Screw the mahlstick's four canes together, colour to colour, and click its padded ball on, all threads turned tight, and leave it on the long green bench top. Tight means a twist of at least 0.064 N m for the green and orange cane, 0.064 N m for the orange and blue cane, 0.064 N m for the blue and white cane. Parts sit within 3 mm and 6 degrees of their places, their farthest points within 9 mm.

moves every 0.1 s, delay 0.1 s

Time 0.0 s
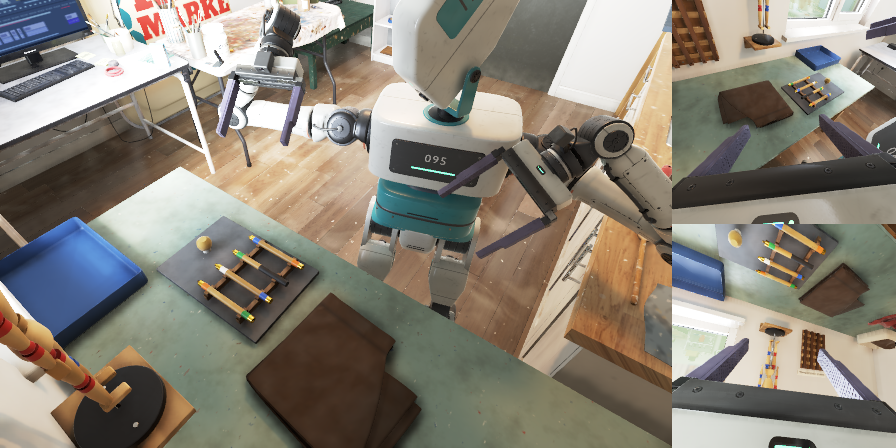C546 R455604410478553418596498473128e429629484 L556626371422561486462473589128e664632362

hold
R500497500 L500497500
R500490500e500490500 L500490500e500491500
R500482500e500482499 L500482500e500482500
R500477500e500477500 L500476500e500476500
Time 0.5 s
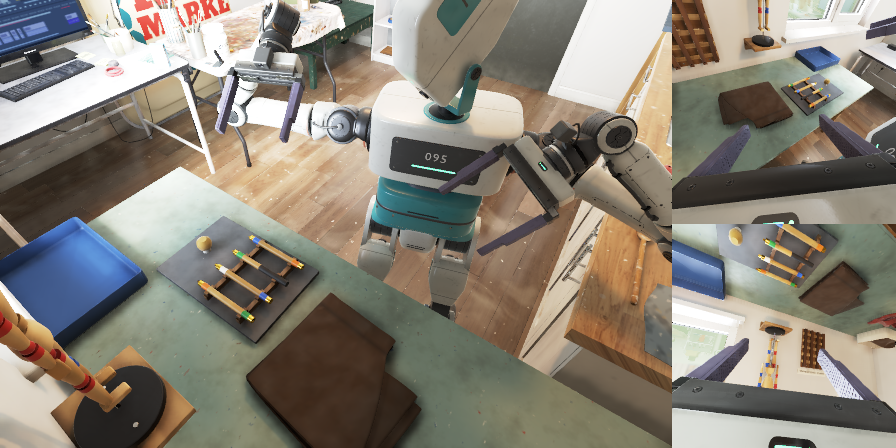C546 R455601410478553418596498473128e429627484 L556623371422561486462473589128e663630362

R500475500e501475502 L500475500e499476499
R500477500e501477502 L500477500e498478499
R500482500e500482500 L500482500e500482500
R500489500e499490497 L500490500e503487502
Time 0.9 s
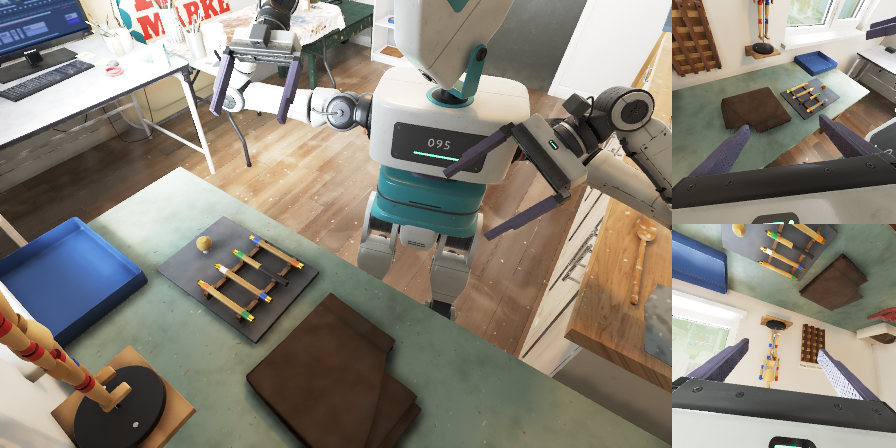C546 R455591410478553418596498473128e430616485 L556613371422561485462473589128e663620361

hold
hold
hold
hold
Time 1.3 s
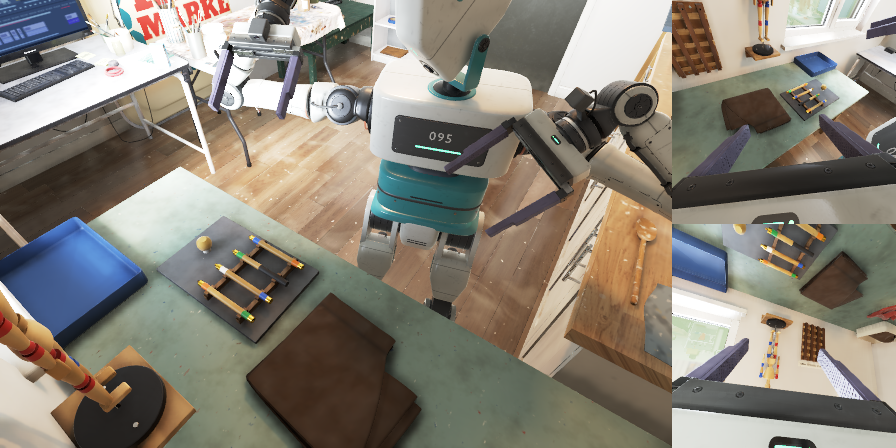C546 R455589410478553418596498473128e429614484 L556611371422561486462473589128e664617362

hold
B496500503
R500500500 B484500512
B468499524
B455499533
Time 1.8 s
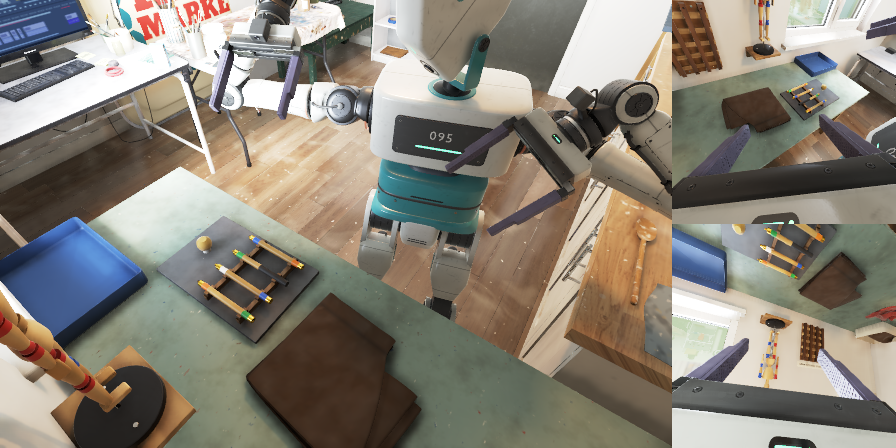C546 R456589410480554418597498475128e430614485 L557611373423561485461473588128e666617366

B448498538
R501500500 B449498538
R500500499 L500500500 B457499532
B470500522
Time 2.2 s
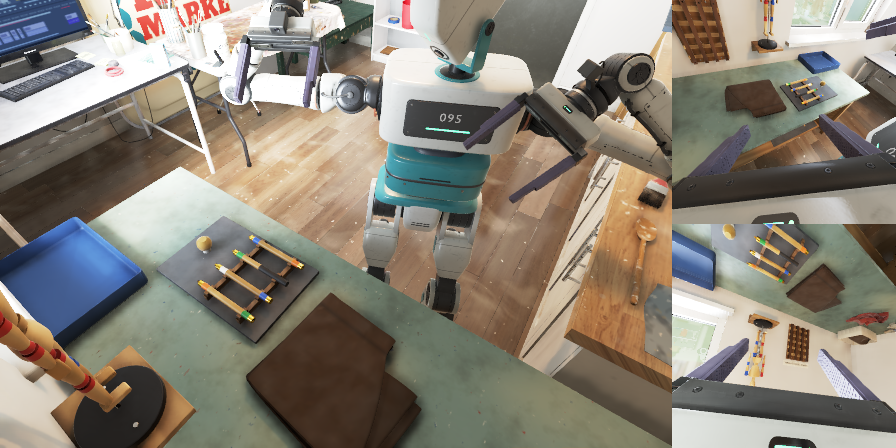C546 R468589420488553416599498485128e433613490 L572611394425561476452473583128e680617398

B487500510
R499501498
L498501497
hold
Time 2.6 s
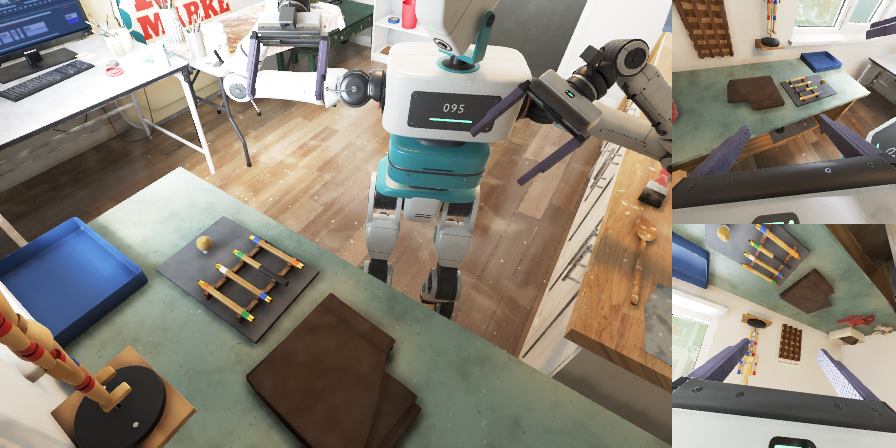C546 R472589424492553416599498489128e434613492 L577611402426561473448473581128e685617410

hold
hold
hold
hold
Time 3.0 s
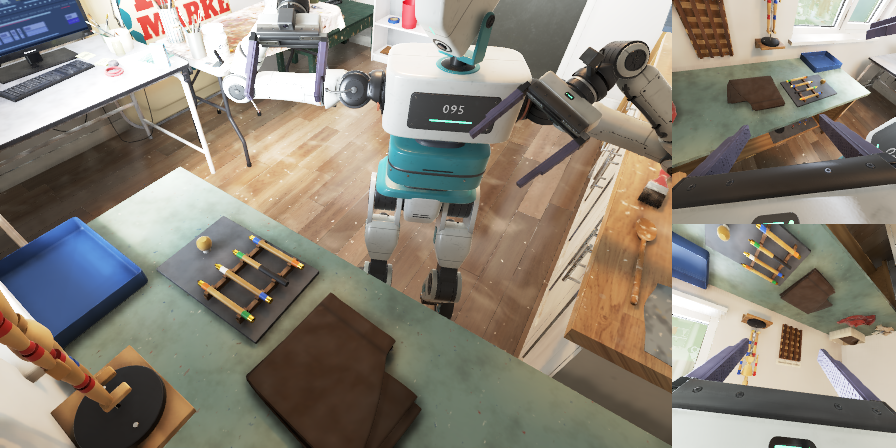C546 R471589423492553416599498489128e434613492 L577611401426561473448473581128e685617409

hold
R503500494 L498502498501500501500
R507501487500501499500 L495504496502500502500
R511505476500503495500 L490507493504500503500
R513509469500506491500 L486509490505500505500
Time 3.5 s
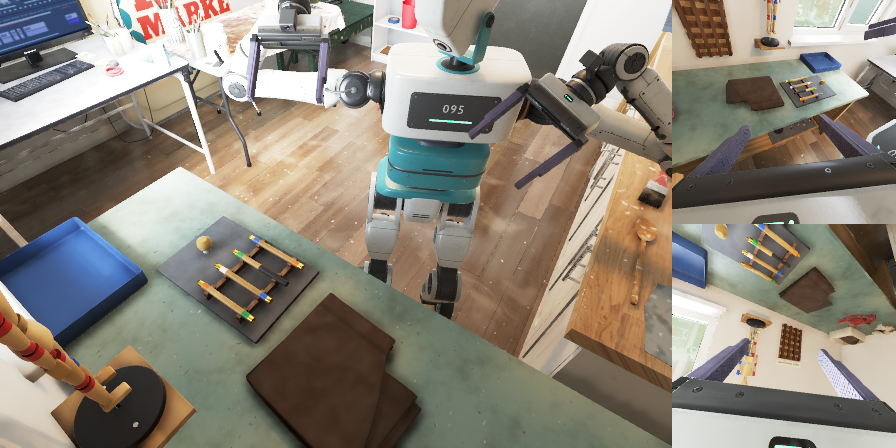C546 R473589421492554416599498488128e434612493 L576612401425561474449471581128e685618409

R509513473501510486500 L486509490505500505500
R505514480501512482500 L489508493504501504500
R502513486500514481500 L492506495503501503500
R500512490500514481500 L493504495502500502500
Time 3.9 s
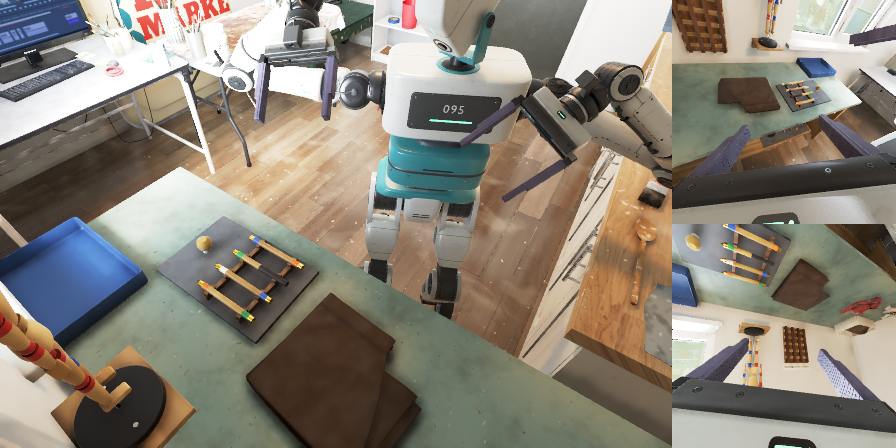C546 R477594410491556418594479475128e435606494 L570616397421557479452462579128e683623408

R499511493501514482500 L494503495502500502500
R499512494501514482500 L494504496502500502500
R498511494500515482500 L495504497502500501500
R498511495500515482500 L496503498502500501500
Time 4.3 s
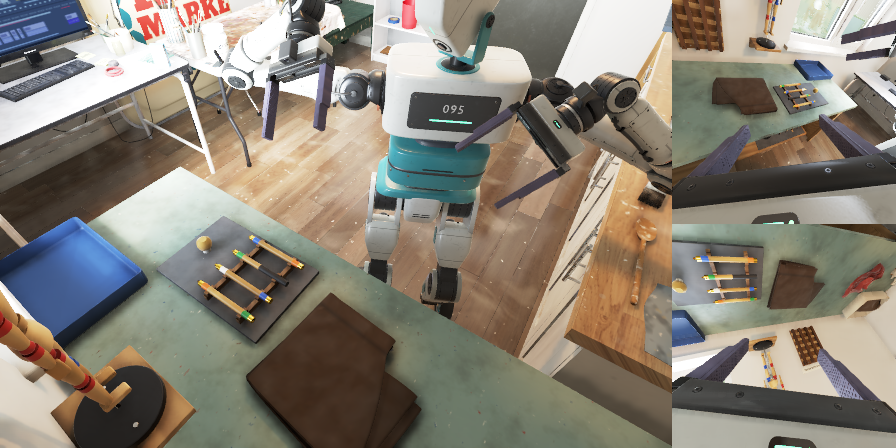C546 R476599406490560421577455456128e435605494 L567617395419556481453458578128e682625408

R498510496501515482500 L496502497502500502500
R498510497501515482500 L496503497
R497510497501516482500 L496503497501500501500
R497510497500516483460 L496503497502500501460
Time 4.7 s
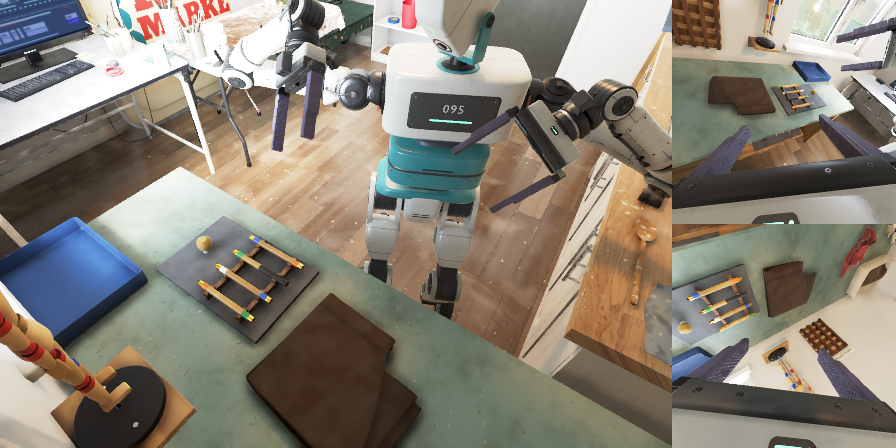C546 R475605404488564424546436439128e435604493 L565619393418554483454455577128e681627407

R497510497500516483460 L497502497502500501460
R497510497500516483460 L497502498501500501460
R497510497500517483460 L496502498501500501500
R497510498500517484460 L496502498501500501460
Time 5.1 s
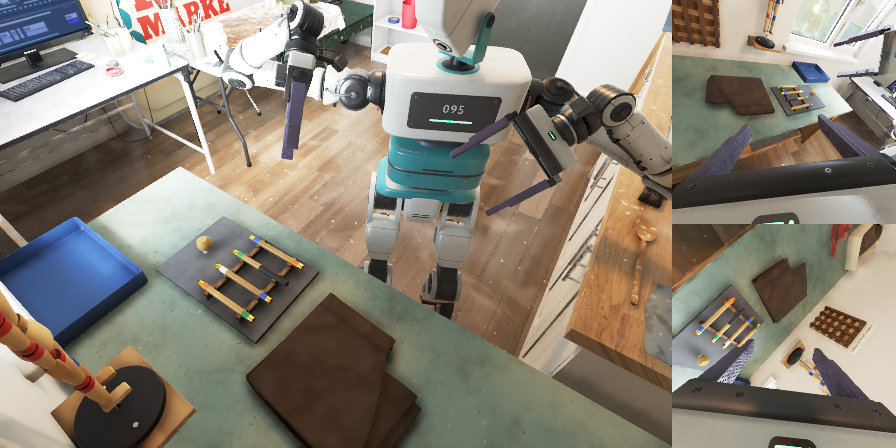C546 R474608403487567427516429432098e435604493 L564620392417554484455453576113e680628407

R497510498500517484460 L497502497502500502460
R496510498500517484470 L497503497502500502460
R496511498500517484500 L497503497501500501473
R496511499500517484500 L496502498501500501500
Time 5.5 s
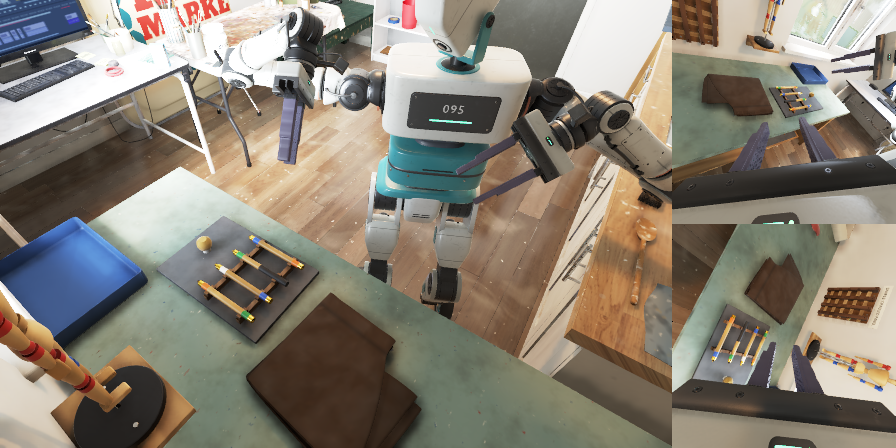C546 R473613402486570430481429432029e435604493 L562621391416552485456450574048e679630407

R496510499500517484500 L496502498
R496510499500518485500 L497502498501501501500
R496511499500518485500 L497502498502501501500
R496511499499518485500 L497503498502500501500
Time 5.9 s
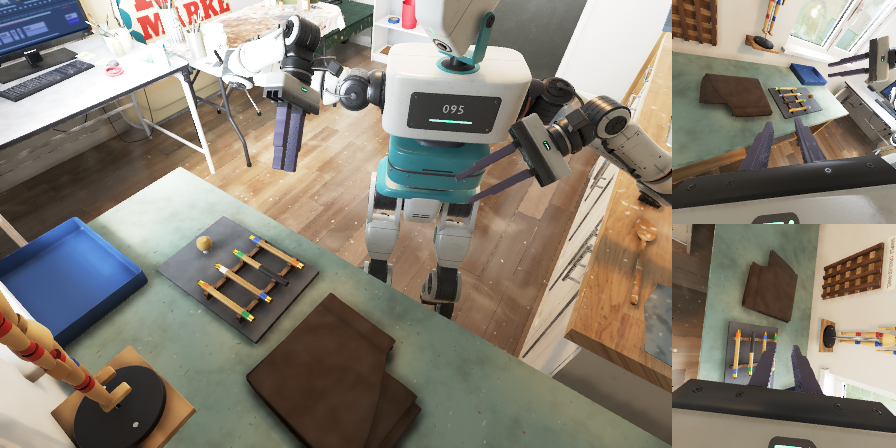C546 R471618401485574434448437442029e435604492 L561622390415551487457448574040e678631406

R496511499499519485500 L496503497
R496511499500519486500 L496502497501500501500
R496511499500518486500 L497502497501500501500
R496511499499517487500 L498502498501500501500
